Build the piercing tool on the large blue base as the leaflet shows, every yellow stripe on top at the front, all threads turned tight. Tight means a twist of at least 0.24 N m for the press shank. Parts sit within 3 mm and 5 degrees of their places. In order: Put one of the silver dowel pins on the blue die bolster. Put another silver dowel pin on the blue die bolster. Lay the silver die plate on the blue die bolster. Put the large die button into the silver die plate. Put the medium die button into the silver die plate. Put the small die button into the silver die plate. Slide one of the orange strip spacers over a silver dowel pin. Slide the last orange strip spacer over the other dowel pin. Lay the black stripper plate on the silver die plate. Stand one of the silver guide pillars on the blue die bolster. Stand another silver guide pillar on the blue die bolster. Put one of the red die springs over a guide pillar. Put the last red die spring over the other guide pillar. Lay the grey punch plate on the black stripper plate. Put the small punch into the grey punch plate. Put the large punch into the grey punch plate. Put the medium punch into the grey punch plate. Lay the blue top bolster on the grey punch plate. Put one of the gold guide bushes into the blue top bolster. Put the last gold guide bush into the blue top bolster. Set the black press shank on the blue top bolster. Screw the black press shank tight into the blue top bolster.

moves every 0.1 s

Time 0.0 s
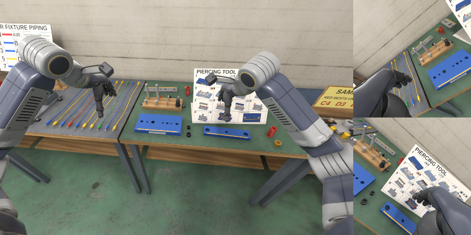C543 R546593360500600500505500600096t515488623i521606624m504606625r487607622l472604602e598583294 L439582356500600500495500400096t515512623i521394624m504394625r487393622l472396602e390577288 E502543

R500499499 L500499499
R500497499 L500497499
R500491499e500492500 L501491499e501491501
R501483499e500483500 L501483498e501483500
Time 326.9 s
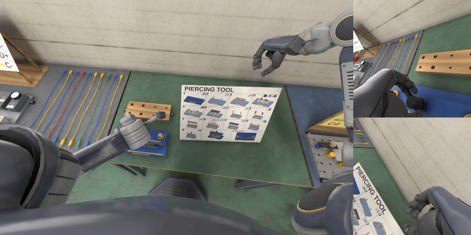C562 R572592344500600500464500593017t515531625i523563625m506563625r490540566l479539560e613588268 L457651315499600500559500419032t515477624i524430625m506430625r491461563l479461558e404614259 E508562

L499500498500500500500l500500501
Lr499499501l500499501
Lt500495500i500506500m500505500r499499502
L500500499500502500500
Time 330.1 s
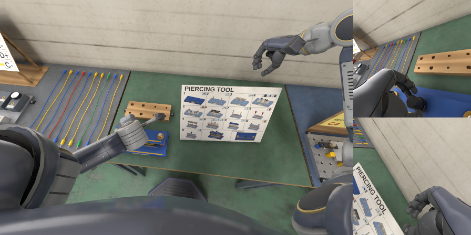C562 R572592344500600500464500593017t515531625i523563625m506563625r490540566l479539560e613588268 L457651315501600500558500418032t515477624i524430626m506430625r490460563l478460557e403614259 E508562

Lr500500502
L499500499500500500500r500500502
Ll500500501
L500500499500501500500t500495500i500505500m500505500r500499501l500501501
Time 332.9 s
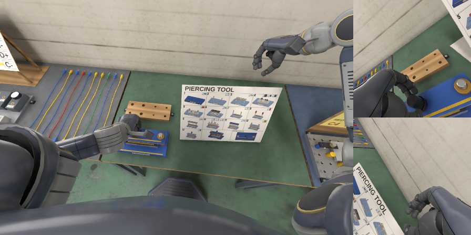C562 R572592344500600500464500593017t515531625i523563625m506563625r490540566l479539560e614588268 L457651315501600500508500400031t515476624i524430625m506431625r491460561l479460555e386594260 E508562

L501499499500456501500r499500504l500500503e544554511
L501500499500465501500m500499500r499499503
L500500498500477501500r500500502l500500502
L499500498500490501500i499500500r500500502
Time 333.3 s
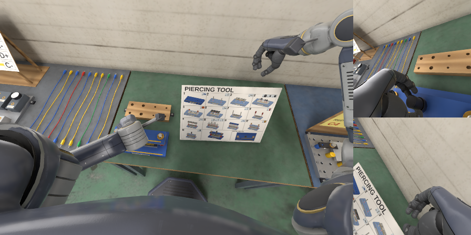C562 R572592344500600500464500593017t515531625i523563625m506563625r490540566l479539560e613588268 L457651315501600500558500418032t515476624i524429625m506430625r490460565l478460558e401612261 E508562

L499500498
Ll501501501
hold
hold
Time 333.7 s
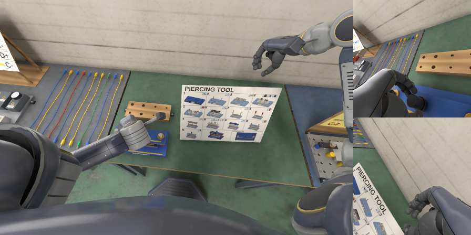C562 R572592344500600500464500593017t515531625i523563625m506563625r490540566l479539560e613588268 L457651315500600500559500419032t515477624i523429625m506430625r490460566l479461559e402613262 E508562

L500500500500501500500t500496500i500504500m500504500
L500500500500503500500i500505500m500505500
L500500499500505500500t500496500i500505500
L500500499500506500500t499496500i500505500m500505500
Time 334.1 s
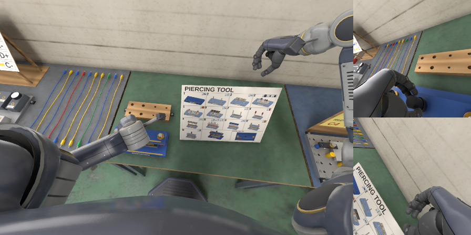C562 R572592344500600500464500593017t515531625i523563625m506563625r490540566l479539560e613588268 L457651315500600500556500417024t516473624i523434626m506434625r490460566l479461560e401612262 E508562

L500500499500511499500t499496500i500505500m500505500
L499499499500517499500t500501500i500505500m500505500
L499499499500525500500i500506500m500499500
L500500499500533500500t499494499i500502499m500502499
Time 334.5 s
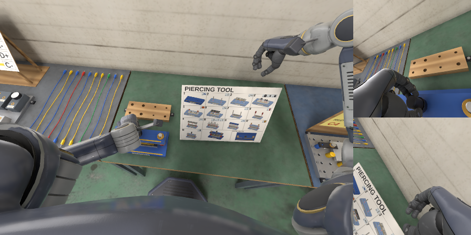C562 R572592344500600500464500593017t515531625i523563625m506563625r490540566l479539560e613588268 L457651315500600500533500405021t516473625i524438626m506437626r490460566l479461560e392602263 E508562

L500500499500541500500t500487497i499504498m500504498r500500497l500500498
L500500498500544500500t500482495i499505497m500507497
L499499499500538499500t500485496r500500497l501500497
L499499499500528499500i499507498r500500497l501499497
